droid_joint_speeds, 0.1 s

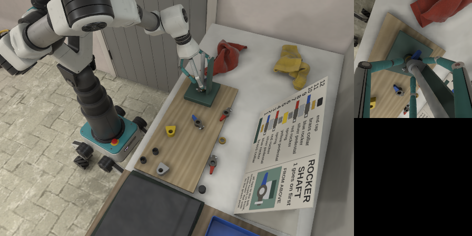R joints 132 -10 -122 113 91 -50 112, 495 201 86, 35 4 -94, 93 12 35, 54, tips 0 -33 199, 29 17 199, -29 17 199. Torso joints 280. Camera 843 -463 937, -33 45 -83, 85 53 -5

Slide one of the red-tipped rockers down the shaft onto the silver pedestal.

[0.14, 0.02, 0.13, 0.32, -0.04, -0.04, 0.31, 0.69, 0.000, 0.000, 0.000, 0.000, 0.000, 0.000, 0.000, 0.000, 0.000, 0.000]
